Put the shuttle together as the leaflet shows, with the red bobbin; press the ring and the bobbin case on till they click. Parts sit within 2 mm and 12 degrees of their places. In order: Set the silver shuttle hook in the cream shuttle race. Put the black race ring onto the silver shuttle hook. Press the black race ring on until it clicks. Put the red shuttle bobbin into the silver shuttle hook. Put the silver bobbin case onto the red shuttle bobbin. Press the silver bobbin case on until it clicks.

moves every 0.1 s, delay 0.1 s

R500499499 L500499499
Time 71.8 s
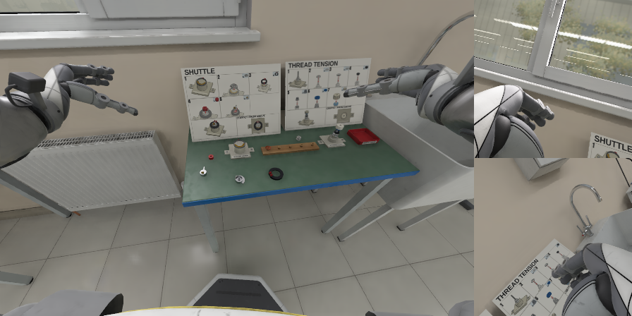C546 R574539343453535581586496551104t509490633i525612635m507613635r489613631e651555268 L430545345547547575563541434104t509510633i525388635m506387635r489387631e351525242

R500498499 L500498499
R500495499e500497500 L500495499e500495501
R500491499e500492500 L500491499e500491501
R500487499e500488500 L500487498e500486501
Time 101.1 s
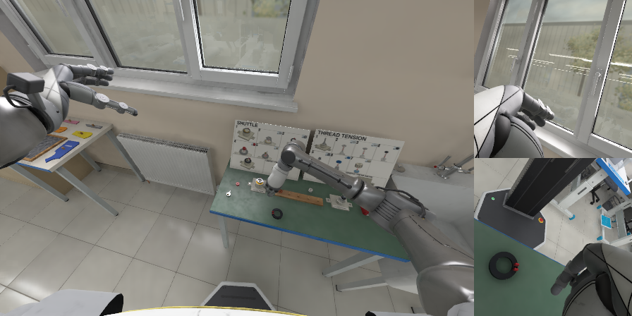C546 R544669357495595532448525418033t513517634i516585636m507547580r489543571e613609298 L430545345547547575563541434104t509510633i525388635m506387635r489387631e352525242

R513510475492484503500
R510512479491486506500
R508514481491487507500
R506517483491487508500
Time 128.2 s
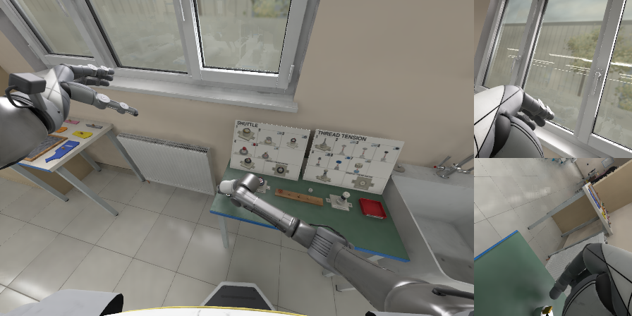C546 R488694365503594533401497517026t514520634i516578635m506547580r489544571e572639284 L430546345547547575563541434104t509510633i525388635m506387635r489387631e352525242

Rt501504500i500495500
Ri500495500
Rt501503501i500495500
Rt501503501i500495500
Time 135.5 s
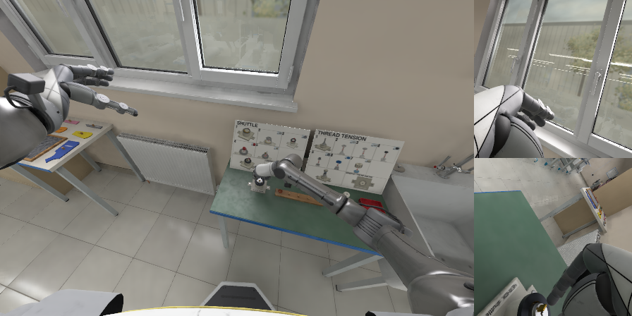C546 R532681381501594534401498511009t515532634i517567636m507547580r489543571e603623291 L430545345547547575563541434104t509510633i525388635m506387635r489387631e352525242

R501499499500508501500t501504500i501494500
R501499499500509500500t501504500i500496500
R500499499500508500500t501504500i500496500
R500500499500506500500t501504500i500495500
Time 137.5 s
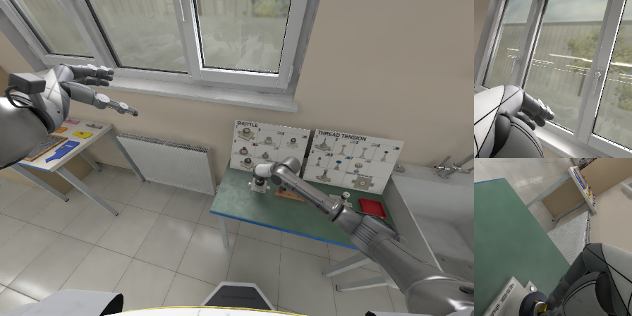C546 R532682382506594533403497525000t517540634i518556636m507547572r489544564e601627288 L430545345547547575563541434104t509510633i525388635m506387635r489387631e352525242

R501500498m500501500r500501499
R501498498t500503499i500497499m500500502r500500501
R502497499t499497500i499506500m500500506r500499505
Rt499493500i499512500m500500507r500499506
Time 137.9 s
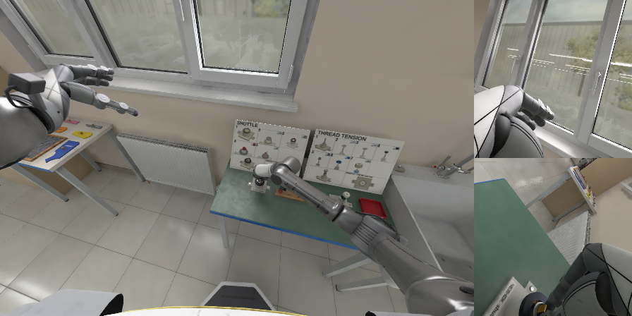C546 R532681381506594533403497525000t517540634i518557636m507547574r490544566e601627287 L430546345547547574563541434104t509510633i525388635m506387635r489387631e352525242

R501497498t499492500i499513499m500500506r500499506
R500498497i499509500m500500502
R500499496i500503500m500500501
R499501494
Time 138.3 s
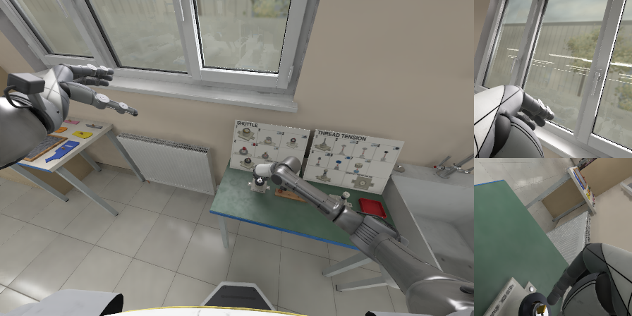C546 R532681381506594533403497525009t516533634i517569635m507547580r490543571e601627287 L430545345547547575563541434104t509510633i525388635m506387635r489387631e352525242

R499502494i500499500
R500502495
hold
hold
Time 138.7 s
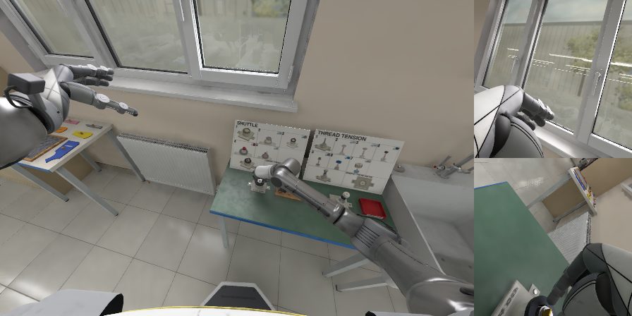C546 R531682379506594533403497525009t516532634i517568636m507547580r490543572e601628286 L430545345547547575563541434104t509510633i525388635m506387635r489387631e352525242

hold
Rt500503500i500496500
Rt501505500i500495500
Ri501494500
Rt501504500i501494500
Rt501504500i501494500
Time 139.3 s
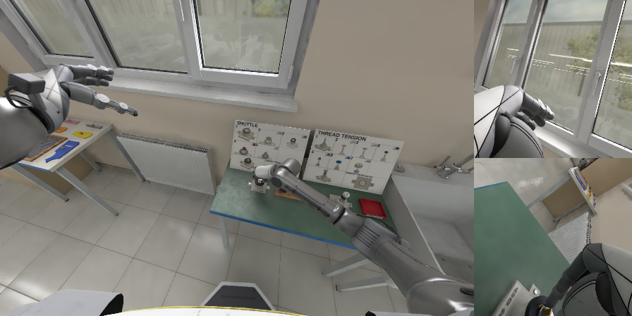C546 R531682379506594533403497525003t516536634i517564636m507547580r490543572e601628286 L430545345547547575563541434104t509510633i525388635m506387635r489387631e352525242

Ri500494500
Rt500502500i500496499
Rt500506498i501493497m500500498r500500498
R501500499t501508497i502492496m500500496r500500497
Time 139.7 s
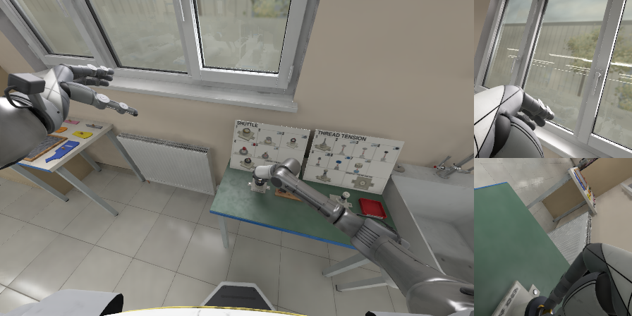C546 R531682379506594533403497525000t516537635i517560637m507547580r490543572e601628286 L430545345547547575563541434104t509510633i525388635m506387635r489387631e352525242

Rt501510497i502490497r500500497
Rt501509498m500500497r500500497
Rt501509498m500500497r500500497
R501499499t501509498m500500497r500500497
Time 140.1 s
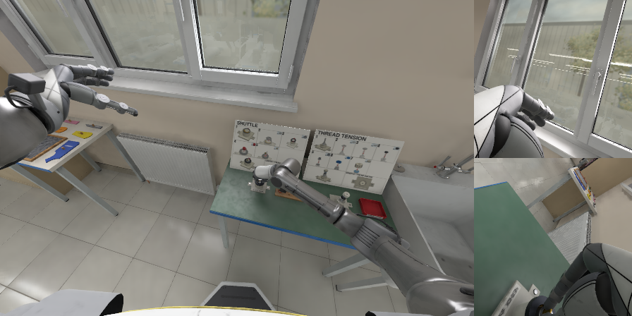C546 R531682379506594533403497525000t516538635i518560636m507547575r490543568e601628286 L430545345547547575563541434104t509510633i525388635m506387635r489387631e352525242

R501498499
Rt501509498m500500497r500501497
R501498499
hold
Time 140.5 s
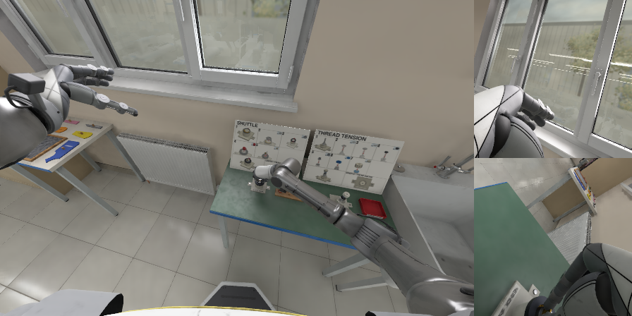C546 R531681379506594533403497525000t516538635i518560636m507547572r490544564e602628286 L430546345547547575563541434104t509510633i525388635m506387635r489387631e352525242

R501498499t501509497m500501498r499501498
hold
hold
hold
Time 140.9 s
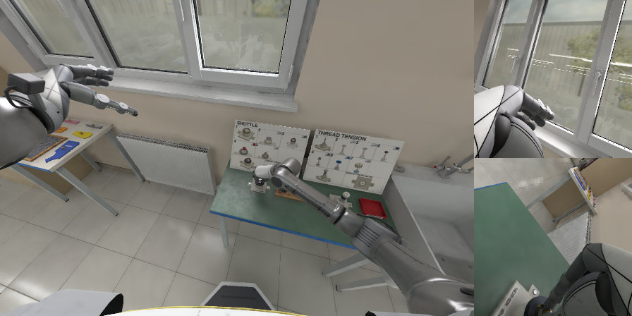C546 R531681379506594533403497525000t517538635i518560636m507548569r489545562e602628286 L430545345547547575563541434104t509510633i525388635m506387635r489387631e352525242

Rt500504499i500495499
Rt500500501i500500501
Rt500499500
R501498499i500501499
R501497499t500499499i500501499
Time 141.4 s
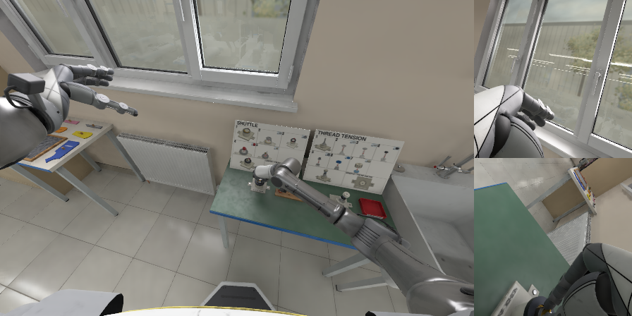C546 R531681379506594533403497525001t516537635i518561637m507548569r489545562e602628286 L430545345547547575563541434104t509510633i525388635m506387635r489387631e352525242

R501496499i500503500
R501492499t499496500i499508499m500500501r500500501
R501486498t499493500i498515498m500499505r500499505
R501476496t498491499i498515496m500500506r501499506
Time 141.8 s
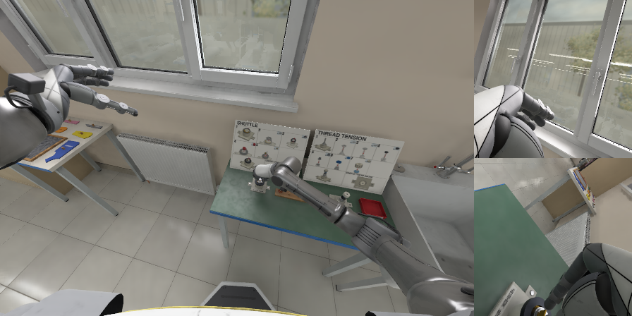C546 R531678379506594533403497525008t516533635i517566636m507548571r489545563e603627286 L430546345547547575563541434104t509510633i525388635m506387635r489387631e352525242

R502467494500500502500t498490500i499512499m500500503r501499506
R503458490501499504500t499490500i500508501m500500502r500499505
R504454486501499506500t498490500i500507501m500500502
R506455482501499507500t498491499i500507500m500499505r500500502
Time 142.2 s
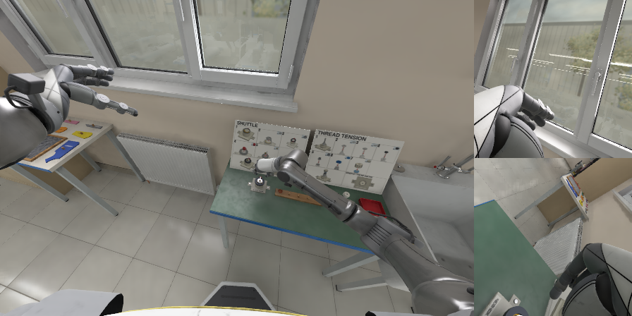C546 R532661375501594535403492524027t514521634i516580635m507548576r489543570e610623285 L430546345547547574563541434104t509510633i525388635m506387635r489387631e352525242

R506459479500499507500
R505465479500499505500t500498500i500503500
R504473482500499503500e511496493
R503482486m500500501
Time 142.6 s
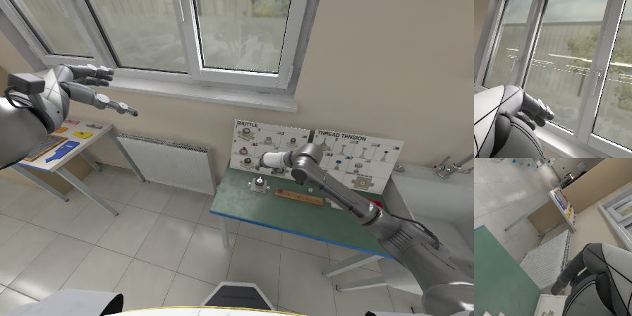C546 R534647368494593536404485523034t513515634i516585635m507547579r489544571e616621282 L430545345547547575563541434104t509510633i525388635m506387635r489387631e351525242

R502489491
R502494496
hold
hold
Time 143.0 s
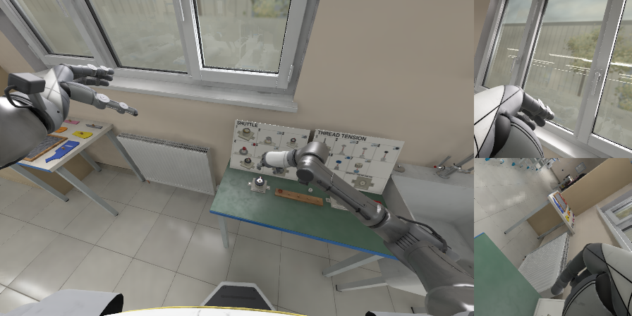C546 R534643365493593535404484523034t513516634i516585635m507547580r489544571e618620280 L430545345547547575563541434104t509510633i525388635m506387635r489387631e352525242

hold
hold
hold
hold
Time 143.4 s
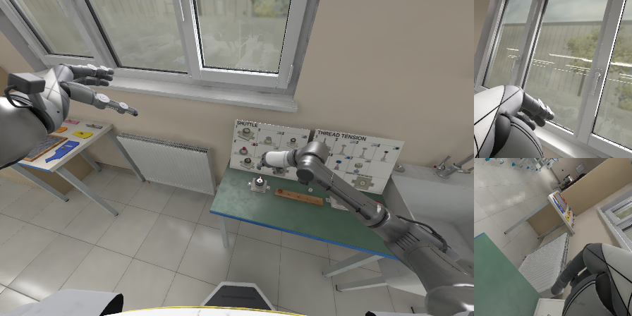C546 R534643365493593535404484523034t513516634i516585635m507547580r489544571e618620280 L430545345547547575563541434104t509510633i525388635m506387635r489387631e352525242

hold
hold
hold
hold
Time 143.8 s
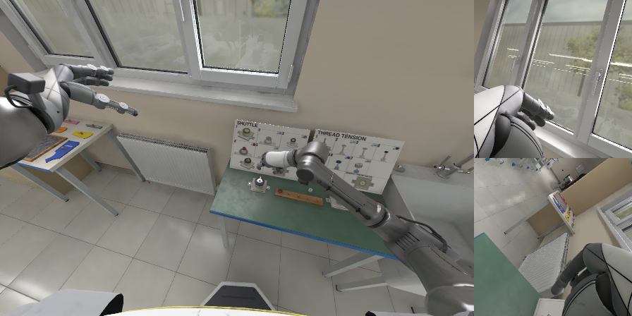C546 R534643365493593535404484523034t513516634i516585635m507547580r489544571e618620280 L430545345547547575563541434104t509510633i525388635m506387635r489387631e352525242

done
